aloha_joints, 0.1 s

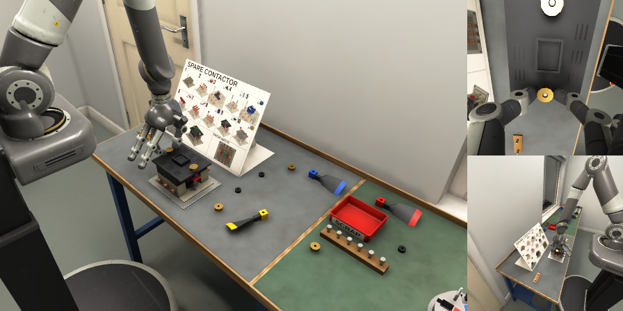R joints 13 32 15 139 -40 15 -153, 404 3 118, 0 0 -100, -100 -8 0, 25, tips 0 -26 176, 30 125 157, 0 23 179, -30 122 159. Torso joints 825. Base. Camera -90 -890 831, 52 60 -60, 75 -66 -1
[0.233, 0.553, 0.254, 2.418, -0.702, 0.265, -2.676, 0.17, 0.000, -0.026, 0.176, 0.030, 0.125, 0.157, 0.000, 0.023, 0.179, -0.030, 0.122, 0.159, 0.825, 0.000, 0.000, 0.000]

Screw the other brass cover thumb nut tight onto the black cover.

[0.236, 0.551, 0.256, 2.417, -0.695, 0.268, -2.669, 0.06, 0.000, -0.025, 0.175, 0.030, 0.125, 0.156, 0.000, 0.020, 0.178, -0.030, 0.125, 0.157, 0.825, 0.000, 0.000, 0.000]
